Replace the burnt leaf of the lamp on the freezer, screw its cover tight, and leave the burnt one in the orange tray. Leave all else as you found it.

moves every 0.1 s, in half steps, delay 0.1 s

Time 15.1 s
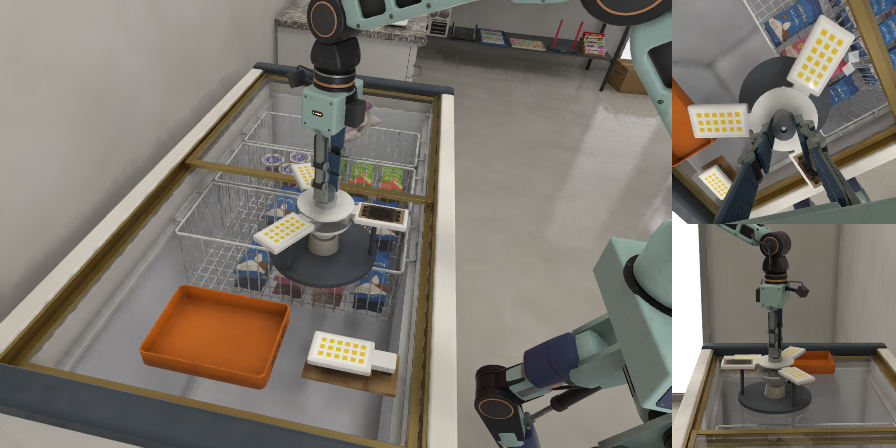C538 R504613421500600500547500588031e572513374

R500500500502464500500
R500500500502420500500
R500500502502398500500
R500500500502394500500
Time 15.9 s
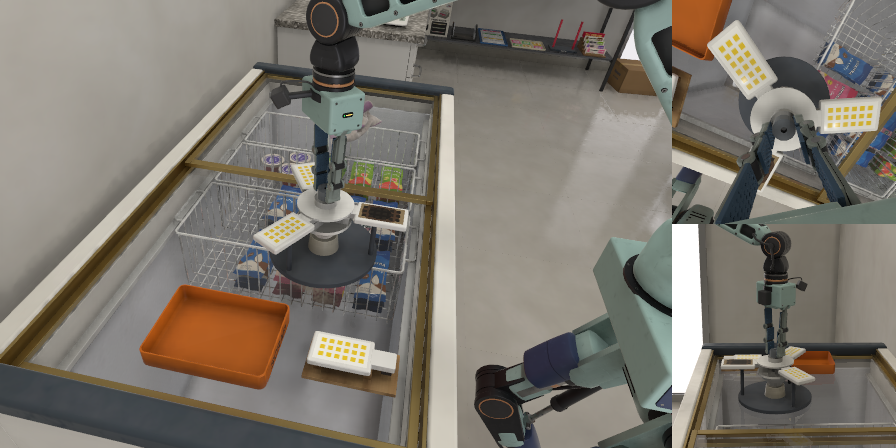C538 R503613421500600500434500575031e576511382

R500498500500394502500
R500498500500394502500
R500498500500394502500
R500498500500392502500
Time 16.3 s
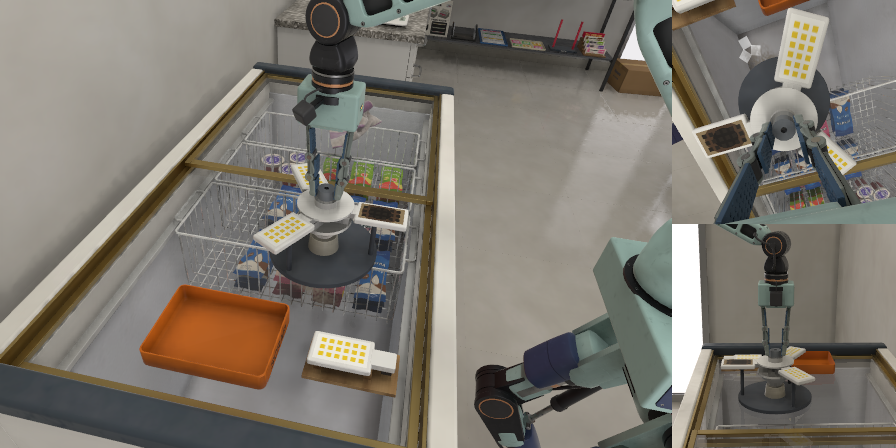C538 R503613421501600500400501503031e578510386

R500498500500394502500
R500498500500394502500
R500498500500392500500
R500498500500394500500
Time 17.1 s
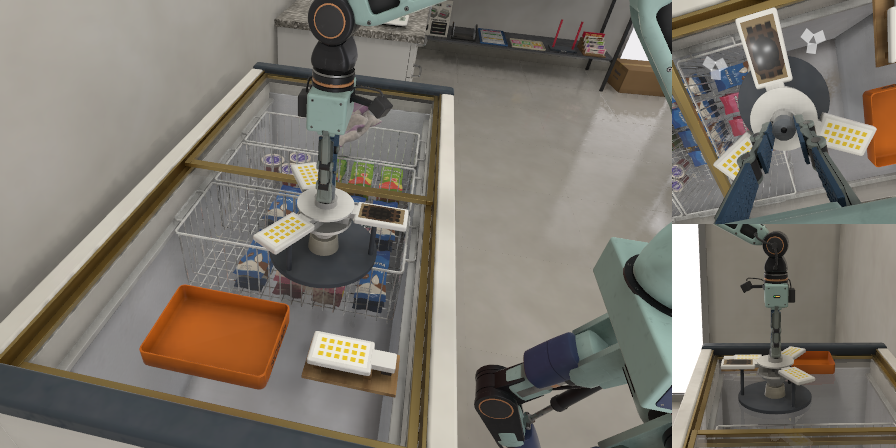C538 R503613421500600500492500400031e581510395

R500498502500394500500
R500498500502394500500
R500498500502392500500
R500498502500394500500
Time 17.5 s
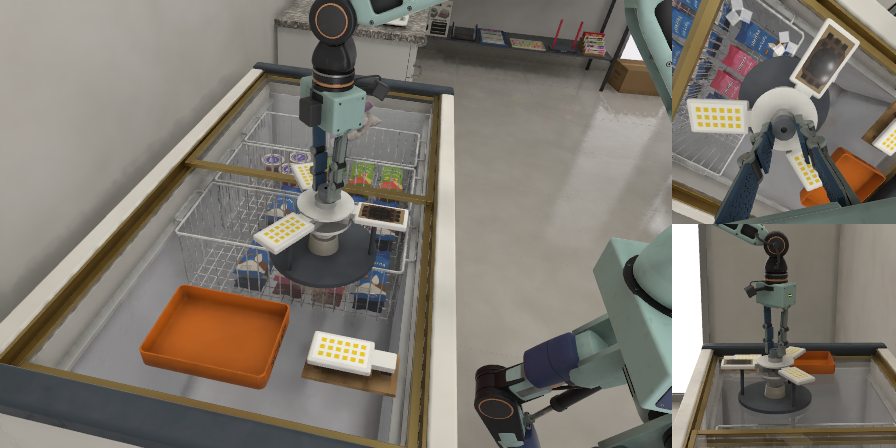C538 R503613421500600500575500433031e584512402

R500498502500394500500
R500498502500394500500
R500498502500394500500
R500498502500396500500
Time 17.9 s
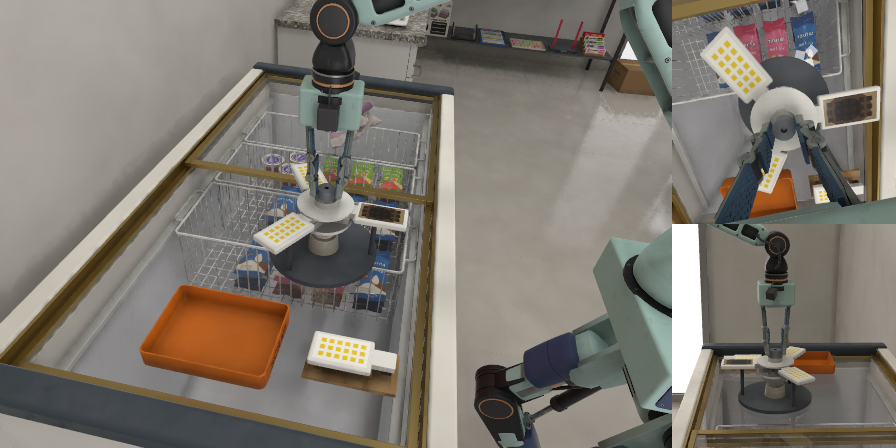C538 R503613421500600500600500508031e585513407

R500498502500394500500
R500498502500394500500
R500498502500392500500
R500498500502396500500e506516531
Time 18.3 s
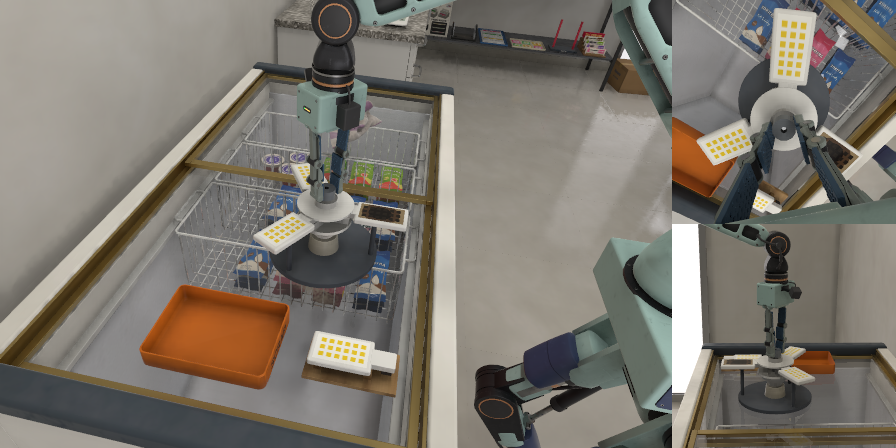C538 R503613421500600500563500578031e587516413

R500498500502430500500
R500498502500474500500
hold
hold
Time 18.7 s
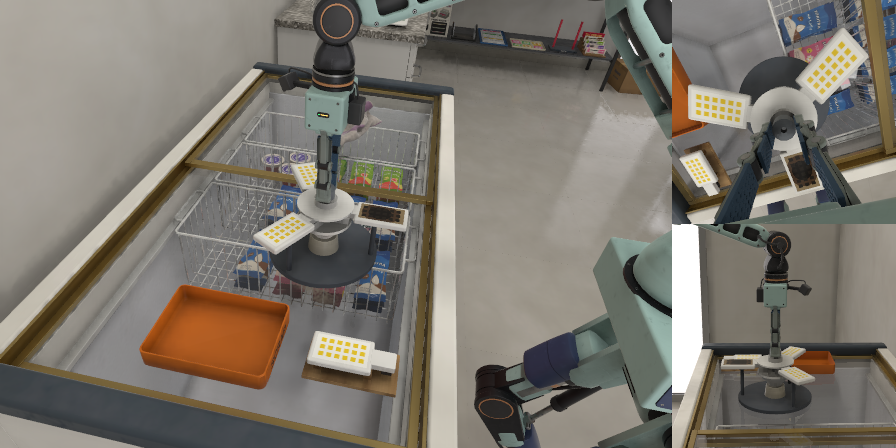C538 R503612421500600500525500597031e588517416

R500500500500500500500
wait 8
R500500500500500500511
hold
hold
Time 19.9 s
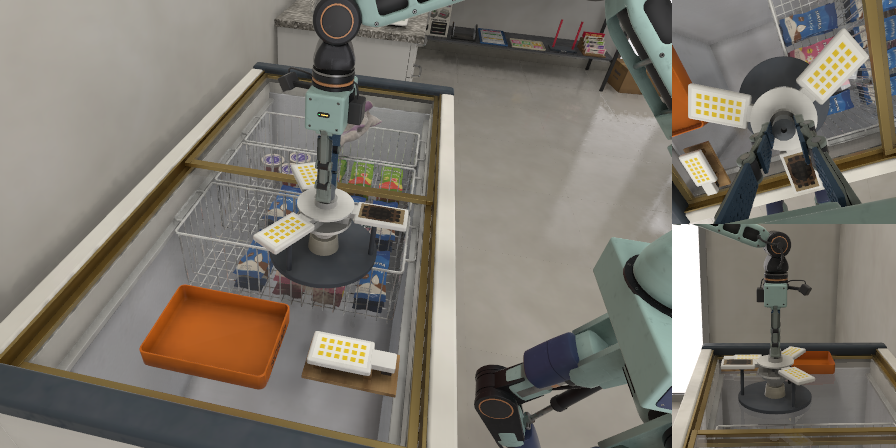C538 R503612421500600500525500597035e588517416

hold
R500500500500522500500
R500500500500564500500
R500498500500594500500
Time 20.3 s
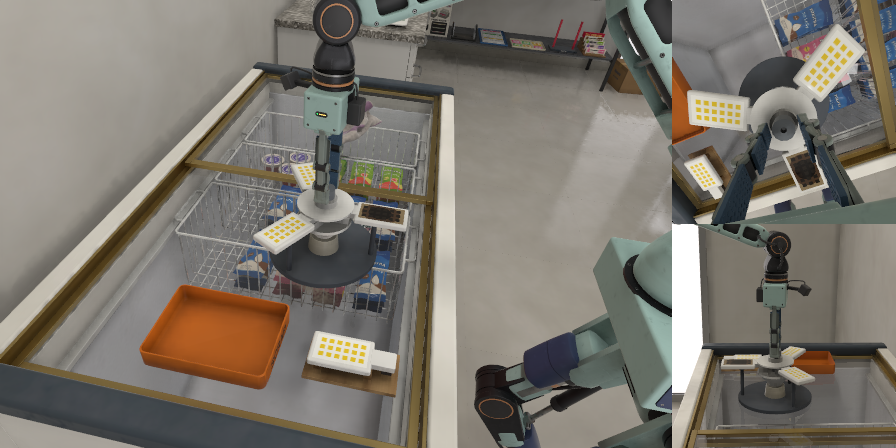C538 R503613421500600500546500589042e587516414

R500498500500604500500
R500500500500606500500
R500500500500606500500
R500500500500608500500
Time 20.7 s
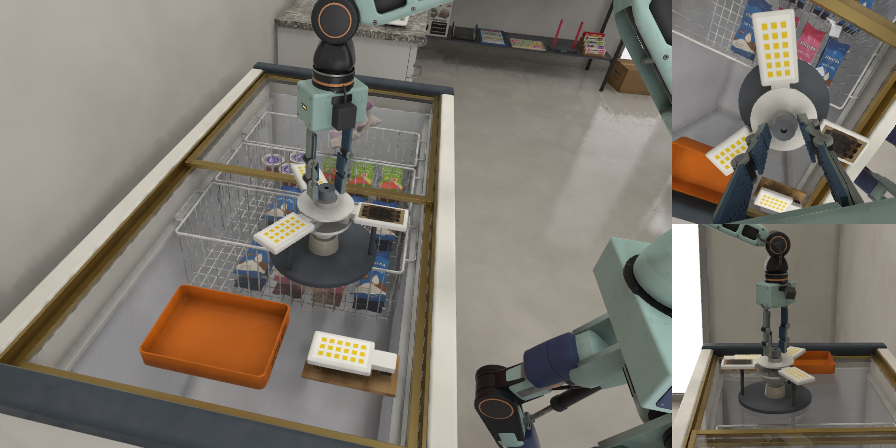C538 R503613421500600500593500538042e586514410

R500500500500606500500
R500500500500604500500
R500498500500606500500
R500500500500608500500
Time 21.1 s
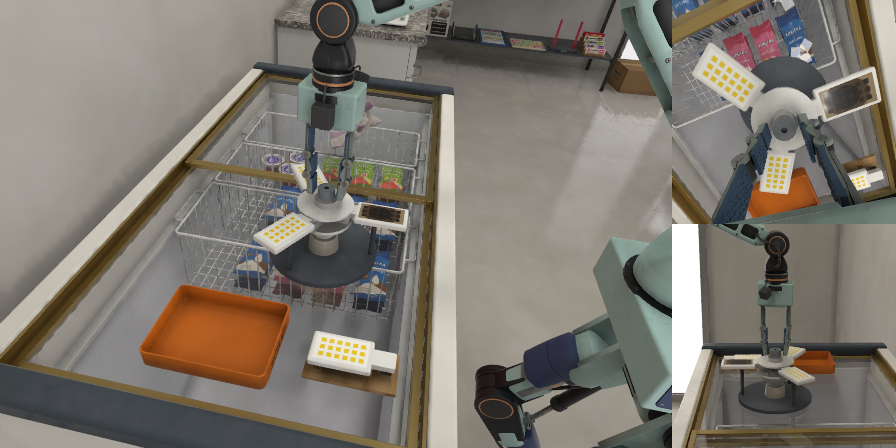C538 R503612421500600500586500450042e584512402

R500500500500606500500
R500500500500606500500
R500500500500606500500
R500500500500606500500
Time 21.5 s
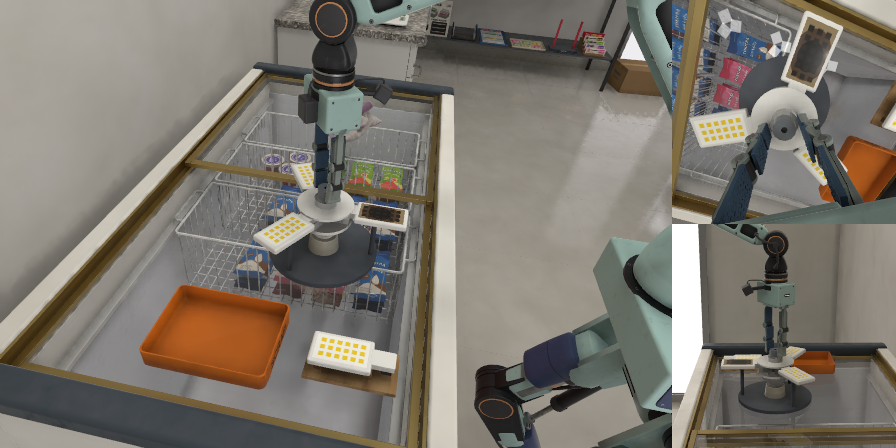C538 R503613421500600500522500402042e582510397

R500500500500604500500
R500500500500606500500
R500500500498608500500
R500500500498604500500
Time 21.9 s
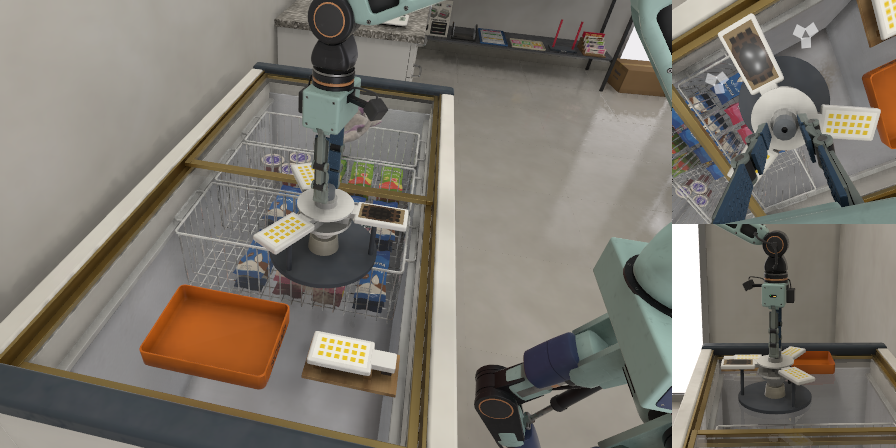C538 R503612421500600500445500417042e580510392

R500500500500606500500
R500500498500606500500
R500500500500606500500
R500500502500608500500
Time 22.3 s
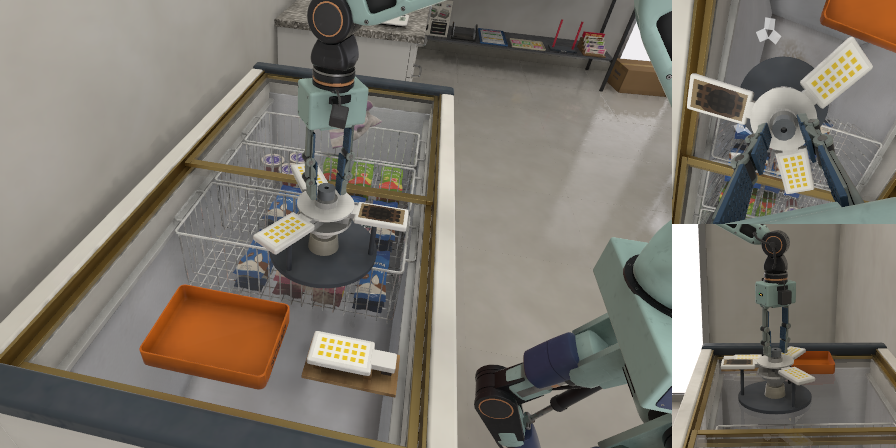C538 R503612421500600500401500483042e578510387

R500500500500606500500
R500502500500604500500e494502485
R500502500500604500500
R500500500498606500500
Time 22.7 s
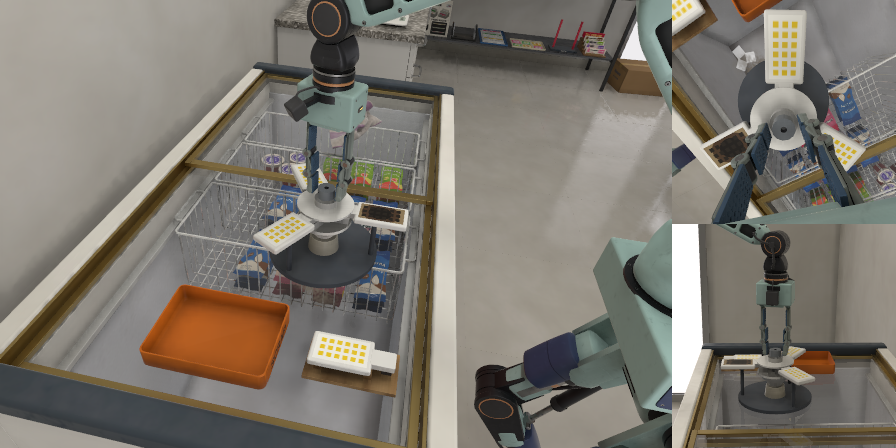C538 R503613421500600500414500551042e577510384

R500500498498606500500
R500500500500604500500
R500500500500608498500
R500500500500606498500
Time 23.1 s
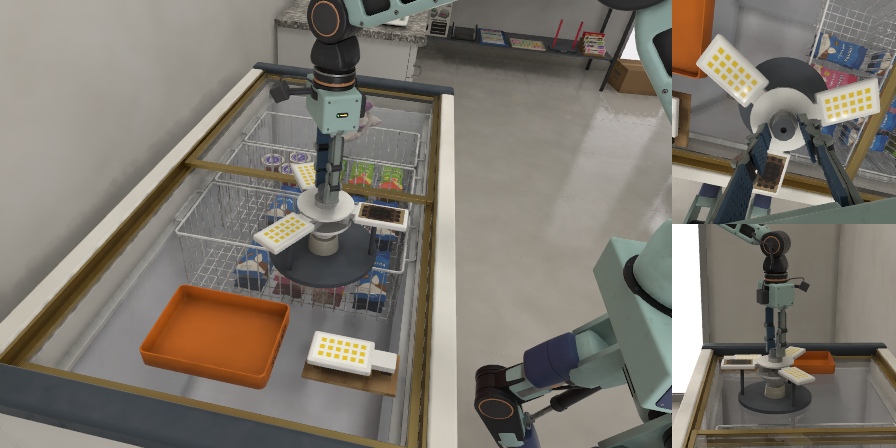C538 R503613421500600500489500599042e574512378

R500500502500604500500
R500500500500586500500
R500500500500544500500
hold
